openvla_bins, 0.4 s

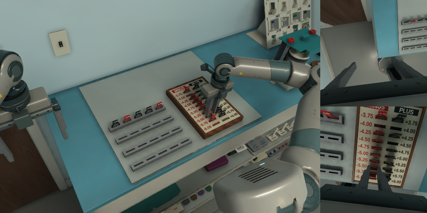R 219 22 1139, -5 67 74, 86 -35 37, 23. L -321 100 684, -5 67 74, 85 -36 38, 128. Base. Camera 917, 5 -67 -74

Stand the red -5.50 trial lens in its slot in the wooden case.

128 128 128 128 128 128 71 128 128 128 128 128 128 255 128 128 128
